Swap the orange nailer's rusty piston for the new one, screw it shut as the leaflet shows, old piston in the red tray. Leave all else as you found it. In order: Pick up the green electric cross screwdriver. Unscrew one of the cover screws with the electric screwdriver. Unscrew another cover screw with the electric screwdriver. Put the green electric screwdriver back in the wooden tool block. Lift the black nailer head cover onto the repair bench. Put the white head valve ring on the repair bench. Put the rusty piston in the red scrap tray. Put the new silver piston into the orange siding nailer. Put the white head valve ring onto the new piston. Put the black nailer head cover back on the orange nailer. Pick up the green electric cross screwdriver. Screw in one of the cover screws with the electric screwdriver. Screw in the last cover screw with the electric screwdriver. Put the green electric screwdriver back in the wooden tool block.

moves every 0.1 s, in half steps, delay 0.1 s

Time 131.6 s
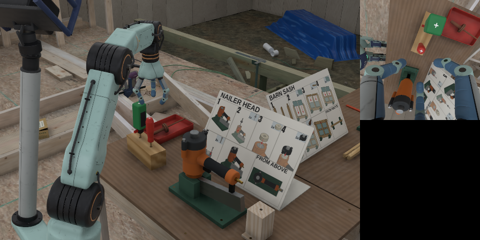C529 R477672608501600500588500548065t500459646i535520647m465520646e456606524

R442504576500486500500
R447504570502488501500
R462514550502492501500
R480526528
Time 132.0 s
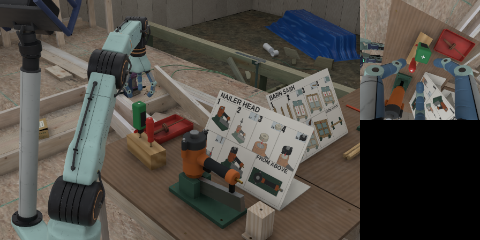C529 R463674626500600500582500557065t500459646i535520647m465520646e452617539

R492526512502498501500
R499518502
R500508500
hold
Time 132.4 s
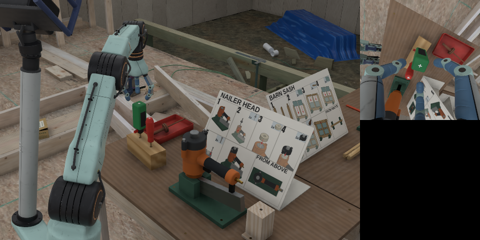C529 R461678628500600500582500558065t500459646i535520647m465520646e451619542

hold
hold
R503504499500494500500t500502500i497499499m502499500
R503510499500488500500t500505499i493496498m506496499
R504518502500482500500t500501500i499500500m500500501
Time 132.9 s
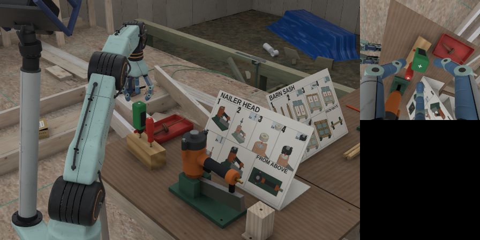C529 R461678628500600500581500558065t500459646i535520647m465520646e451619542

R505528503500476500500
R504548502498478499500m497502501
R502564501501488498500i502501500
R500572500
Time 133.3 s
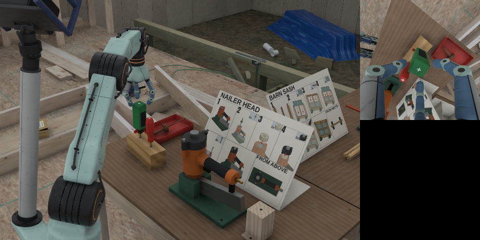C529 R462686629500600500570500571062t500461646i533520647m466520647e452620543

R501572498500498500500i501500500
R501558498
R500538500
R500518500
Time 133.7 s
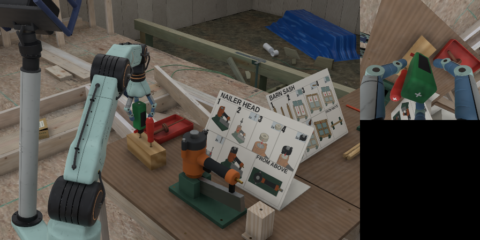C529 R463700629500600500569500573064t500461646i535520646m465520647e452622544

hold
R500500500
Rt500512500i490494500m511494500
hold
Rt500512500i490494500m511493500
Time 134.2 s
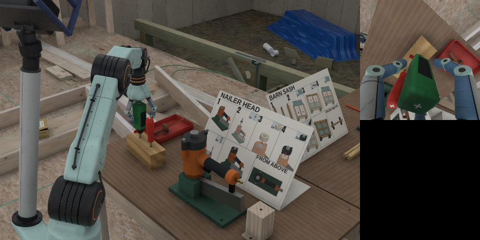C529 R463703629501600500569500573063t500461646i535520646m465520647e452622544

Rt500503499i496498499m505497498
Rt500514494i481489491m520488490
Rt500526487i467481480m534481479
Rt500532483i461478473m539478472
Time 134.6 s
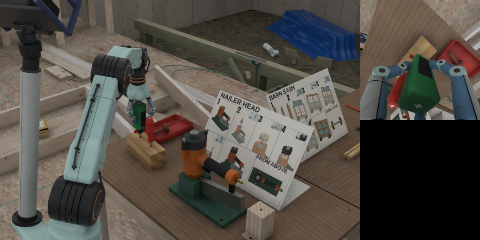C529 R463703629500600500569500573043t500471646i527515646m474515646e452622544

hold
Ri462480474
Rt500529484
hold
hold
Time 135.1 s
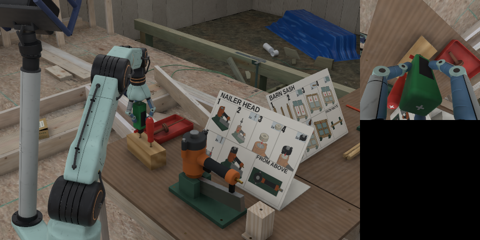C529 R463703629500600500569500573041t500473645i526514646m475515646e452622544

hold
hold
R500496500
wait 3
R500486500
R500470500t500528485i461480473
R500450500
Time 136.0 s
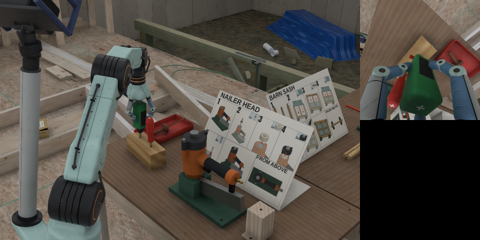C529 R463702629500600500569500573041t500473645i526514646m475515646e452622544

R500432500
R500422500
R503420499
R514418498500504500500
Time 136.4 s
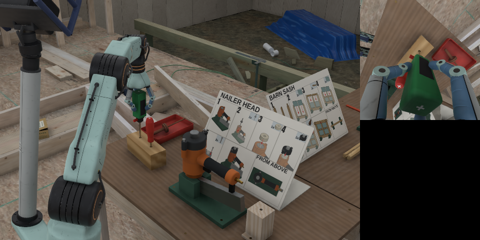C529 R463688629500600500569500573041t500473645i526514646m475515646e452620543

R530420495500508500500
R556436486500516500500
R580452475500522500500
R579458461498526499500
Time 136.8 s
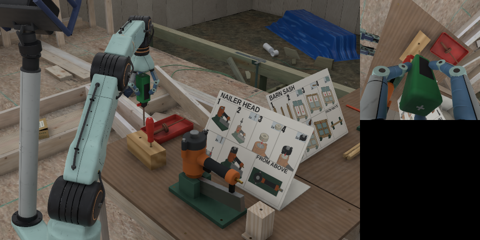C529 R470672627500600500574499568041t500473645i526514646m475515646e454620542

R569456447499528497500
R560454434501528498500
R557452426500526500500
R558452424498526499500i461481473m539480473
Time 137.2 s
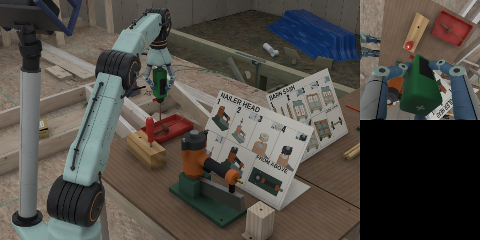C529 R485663616501600500586499551041t500473645i526514646m475515646e459615534

R560452425499528497500
R557452426499528497500
R558452424498526499500
R558452424498526499500
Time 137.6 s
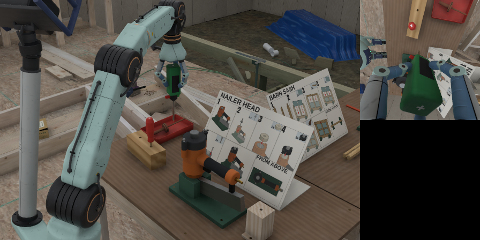C529 R498652599502600500595498533041t500474645i526515646m475515646e462607522

R557452426498528499500
R557452426499528497500
R557452426499526497500
R556454427498526499500
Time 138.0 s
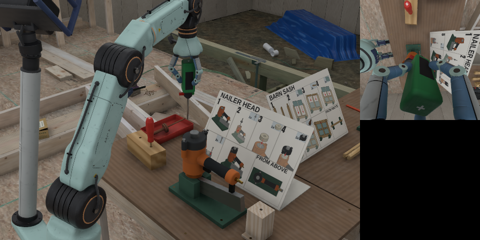C529 R511642583502600500599498512041t500474645i526515646m475515646e464604514

R551460434498524499500
R536484455498516499500
R519510476501508498500
R506518492
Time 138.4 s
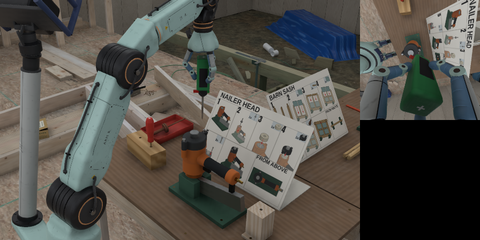C529 R521635570503600499600497496041t500474645i526515646m475515646e466603509

R501512498
R499504502498500499500
hold
hold
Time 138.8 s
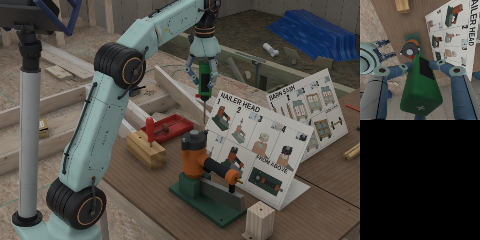C529 R523638568503600499600497494041t500474645i526515646m475515646e465602507

Rt500527486i460481472
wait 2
R500500500
hold
R498500499
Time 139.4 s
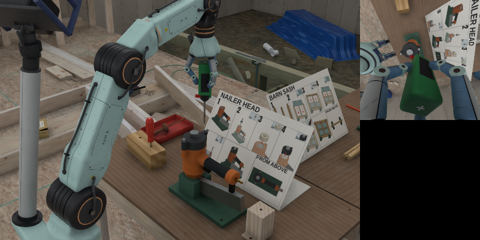C529 R523638568503600498600497494041t500474645i526515646m475515646e465602508

hold
hold
hold
R501508498
R500516496
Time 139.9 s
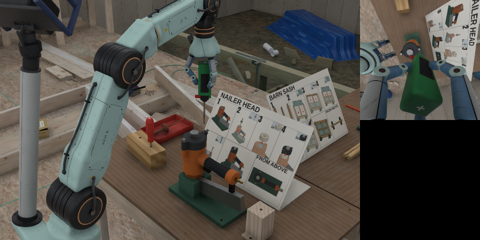C529 R523639568503600499600497494041t500474645i526515646m475515646e465602507

R500518496
R499516497
R500514500
R500512500
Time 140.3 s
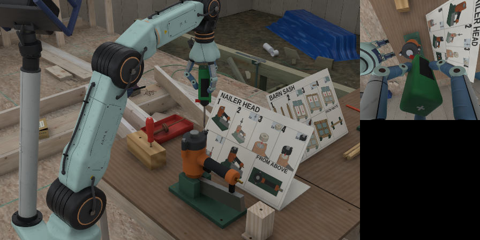C529 R523643567503600499600497494041t500474645i526515646m475515646e464601506

R500508500
hold
hold
hold
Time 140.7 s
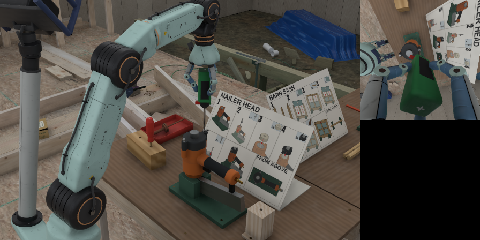C529 R523644567503600499600497494041t500474645i526515645m475515646e464601506

R500504500t500526487i459482472m540480473
R500508500
R500510500
R500512500
hold
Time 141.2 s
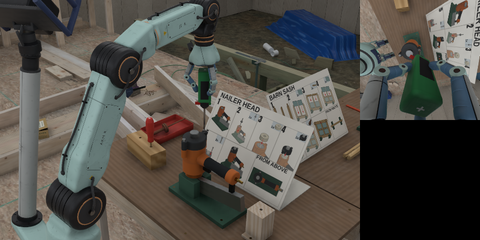C529 R522644567504600499600496494041t500474645i525515645m475515646e463600505

R502512501
hold
hold
R501512503499502502500
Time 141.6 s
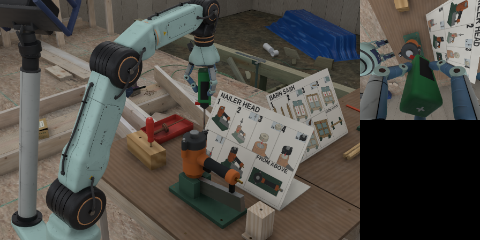C529 R522645567504600499600496494041t500474645i525515645m475515646e463600505

hold
R502512501
hold
hold
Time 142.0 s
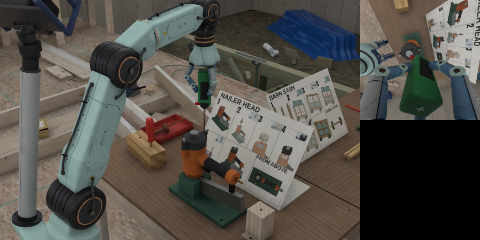C529 R523645567503600499600497493041t500474645i525515645m475515646e463600505

hold
hold
R501512503t500525488m541481473
hold
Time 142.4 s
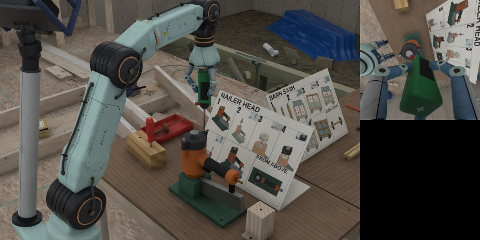C529 R523645567503600499600497493041t500474645i525515645m475515646e463600505

hold
hold
R500512500
hold
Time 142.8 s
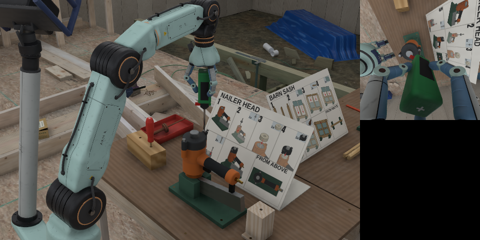C529 R523645567503600499600497493041t500474645i525515645m475515646e463600505

hold
hold
R502512501
hold
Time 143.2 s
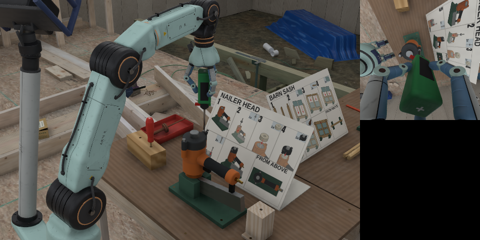C529 R522645567503600499600497493041t500474645i525515645m475515646e463600505

hold
hold
R501512503499502502500
hold
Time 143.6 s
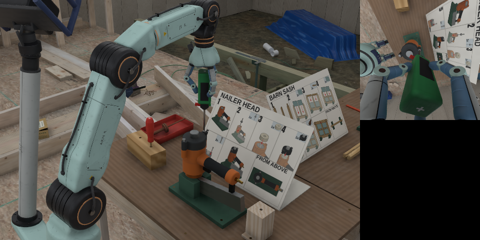C529 R522646567503600499600497493041t500474645i525515645m475515646e463600505

hold
R502512501
hold
hold
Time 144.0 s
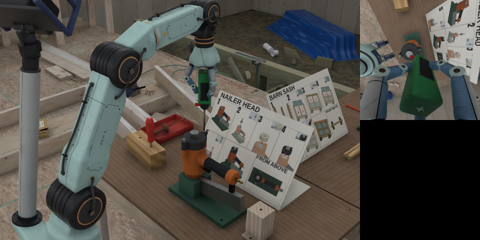C529 R523646567503600499600497493041t500474645i525515645m475515646e463600505

hold
R502510501500502500500
Rt500524489i454489472m533475474
R503510504i449494472m526471476
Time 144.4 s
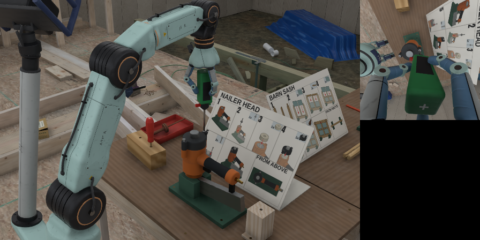C529 R522646567503600499600497494042t500475644i535506645m486522644e463600505

Rt501523490i448495471m525469476
R502498501500500500500
Rt501522490i447496471m524467476
Rt501523489i446497470
